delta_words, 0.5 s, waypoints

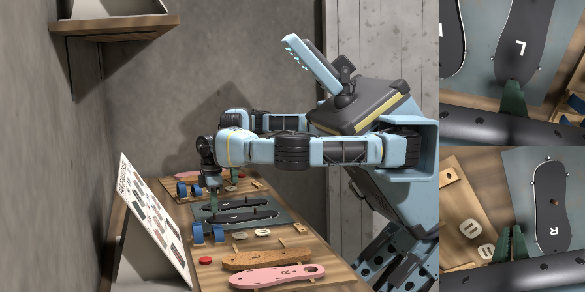R 25 478 1784, 0 100 0, 16 0 -99, 6. L -48 507 1545, -1 100 0, 15 0 -99, 0. Base. Camera 559, -1 19 98, 100 6 0

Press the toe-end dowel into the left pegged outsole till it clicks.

R left 1 down 1 near 1 tipaway 0 close 6 L down 2 tipright 1 B500500500
